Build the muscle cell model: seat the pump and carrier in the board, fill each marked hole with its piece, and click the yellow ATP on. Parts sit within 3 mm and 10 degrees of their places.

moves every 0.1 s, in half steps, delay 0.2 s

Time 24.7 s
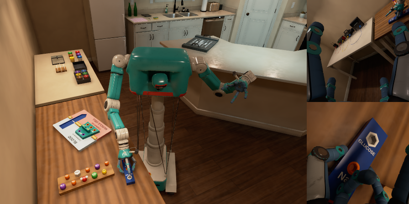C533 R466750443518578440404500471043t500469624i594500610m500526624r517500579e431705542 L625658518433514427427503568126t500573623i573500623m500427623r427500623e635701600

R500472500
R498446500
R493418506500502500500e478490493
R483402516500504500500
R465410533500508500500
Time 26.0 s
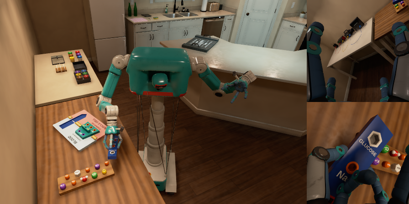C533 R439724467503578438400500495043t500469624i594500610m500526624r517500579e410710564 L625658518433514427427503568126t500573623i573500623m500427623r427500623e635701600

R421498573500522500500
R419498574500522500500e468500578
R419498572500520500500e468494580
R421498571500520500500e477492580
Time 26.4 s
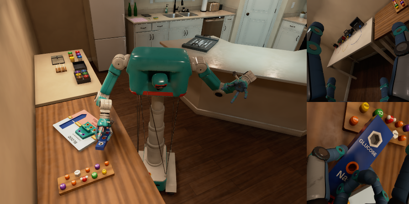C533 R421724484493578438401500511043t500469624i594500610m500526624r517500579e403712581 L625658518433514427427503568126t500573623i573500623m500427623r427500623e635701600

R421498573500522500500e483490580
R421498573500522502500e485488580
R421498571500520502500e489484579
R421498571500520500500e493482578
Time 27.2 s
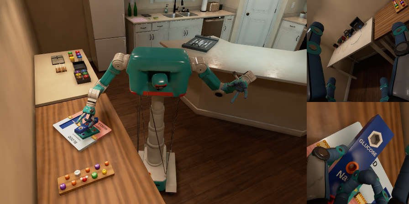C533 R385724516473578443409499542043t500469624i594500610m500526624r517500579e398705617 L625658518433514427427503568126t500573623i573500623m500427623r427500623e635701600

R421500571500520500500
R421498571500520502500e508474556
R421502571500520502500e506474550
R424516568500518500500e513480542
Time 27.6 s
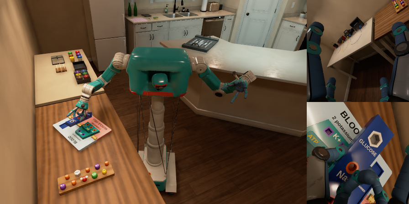C533 R367724532465578448417499556043t500469624i594500610m500526624r517500579e400700630 L625658518433514427427503568126t500573623i573500623m500427623r427500623e635701600

R432530560500516500500e519488534
R451536545500510500500
R470534528
R486520512
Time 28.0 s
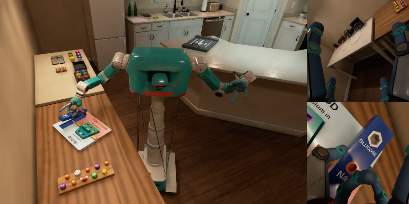C533 R351729547458578453425499566043t500469624i594500610m500526624r517500579e403697637 L625658518433514427427503568126t500573623i573500623m500427623r427500623e635701600

R497506503
hold
hold
R500504502
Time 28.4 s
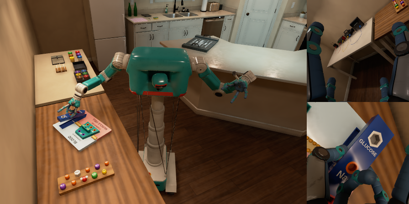C533 R349733549458578454425499566043t500469624i594500610m500526624r517500579e404697638 L625658518433514427427503568126t500573623i573500623m500427623r427500623e635701600

R499512504
R499516504
R500514502
R500510500
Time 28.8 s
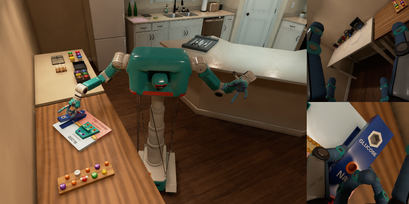C533 R348735550458578454425499566043t500469624i594500610m500526624r517500579e405697638 L625658518433514427427503568126t500573623i573500623m500427623r427500623e635701600

R500510500
R500510500
R500508500
R500510500
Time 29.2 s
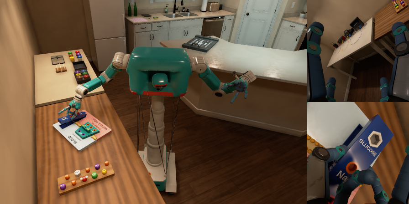C533 R348739550458578454425499566043t500469624i594500610m500526624r517500579e406698638 L625658518433514427427503568126t500573623i573500623m500427623r427500623e635701600

R500514500
R500516500
R500516500
R500516500
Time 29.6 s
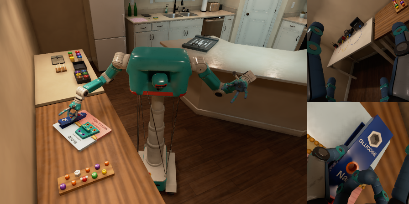C533 R348742550458578454425499566043t500469624i594500610m500526624r517500579e407700637 L625658518433514427427503568126t500573623i573500623m500427623r427500623e635701600

R502514500
R502510500
R500508502
hold
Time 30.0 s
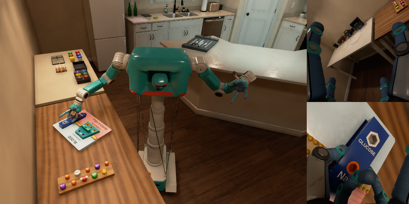C533 R348746550458578454425499566043t500469624i594500610m500526624r517500579e408701636 L625658518433514427427503568126t500573623i573500623m500427623r427500623e635701600

hold
Rt500496500m500508500
Rt500493500m500512500
Rt500490500
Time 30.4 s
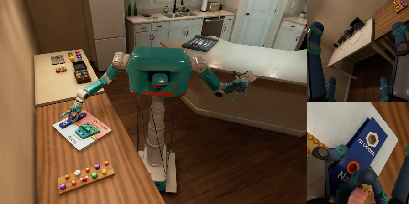C533 R348747550458578454425499566044t500469624i594500610m500526625r517500579e408701636 L625658518433514427427503568126t500573623i573500623m500427623r427500623e635701600

Rt500494500m500509500
Rt500501499m500501499
Rt500505499m500497499
Rt500505499
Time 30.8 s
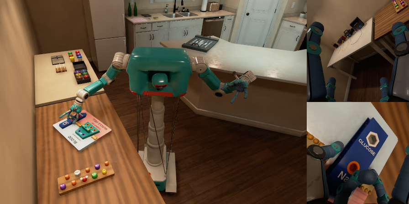C533 R348747550458578454425499566063t500461624i594500610m500537625r517500579e408701636 L625658518433514427427503568126t500573623i573500623m500427623r427500623e635701600

Rt500503500
hold
Rt500501500
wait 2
R500476500
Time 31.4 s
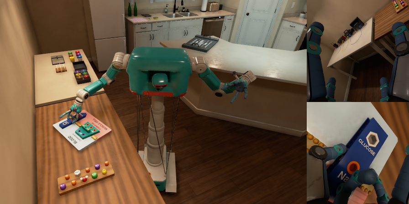C533 R348747550458578454425499566054t500467623i594500610m500534624r517500579e408701636 L625658518433514427427503568126t500573623i573500623m500427623r427500623e635701600

R500448500e482482511
R500424502e473474515
R500408502e470470512
R500404500e467466508
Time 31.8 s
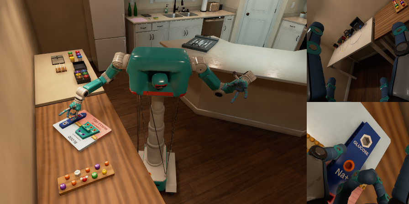C533 R348739550458578454425499566054t500467623i594500610m500534624r517500579e407699637 L625658518433514427427503568126t500573623i573500623m500427623r427500623e635701600

R500406500
R500426500
R500448500
R500472500
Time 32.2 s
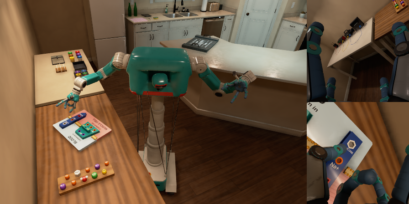C533 R348718550458578454425499566054t500467623i594500610m500534624r517500579e398691640 L625658518433514427427503568126t500573623i573500623m500427623r427500623e635701600

R500490500
hold
hold
B500500504
B500500515
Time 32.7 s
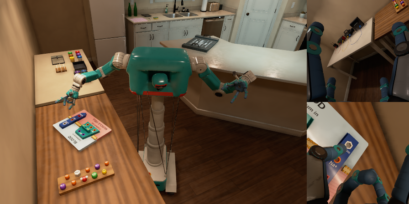C533 R348714550458578454425499566054t500467623i594500610m500534624r517500579e397690640 L625658518433514427427503568126t500573623i573500623m500427623r427500623e635701600

B500500531
R502498500 L501498504 B500501547
R501498498 B500501559
L502498501 B500501567
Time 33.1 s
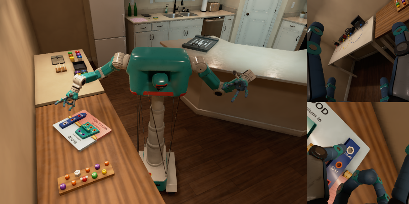C533 R351714541461578451422499562054t500467623i594500610m500534624r517500579e394690631 L629658525437514424423503564126t500573623i573500623m500427623r427500623e634701610

R500498498 B500501571
B499501572
B499501567
B499502558
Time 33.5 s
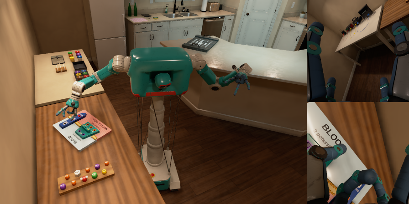C533 R364714511471578445411499546054t500467623i594500610m500534624r517500579e389690607 L640658548453514413412503548126t500573623i573500623m500427623r427500623e629701633

B499503546
B499502531
R499498502 L498498499
R497498503 L499498496 B504503504
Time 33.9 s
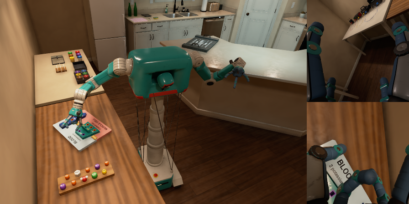C533 R378714489479578441405499532054t500467623i594500610m500534624r517500579e388690590 L646658568466514407406503534126t500573623i573500623m500427623r427500623e623701648

R499498502 B513503502
B522502496
B530501490
B538501488
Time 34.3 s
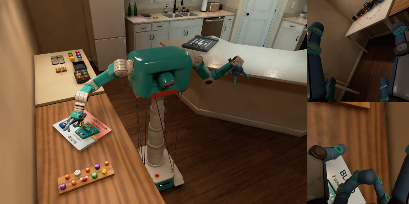C533 R383714482481578440404499529054t500467623i594500610m500534624r517500579e391690582 L648658569470514406405503531126t500573623i573500623m500427623r427500623e624701645

B546500489
B553500489
B559499489
B563499489
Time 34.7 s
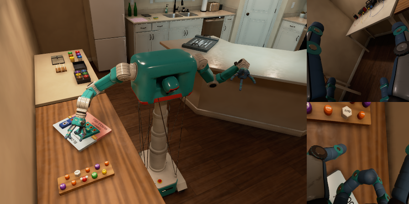C533 R391714465482578440404499529054t500467623i594500610m500534624r517500579e399690563 L655658552470514406405503531126t500573623i573500623m500427623r427500623e631701627

L500498498 B566498490
B568498490
B568497492
B566497493
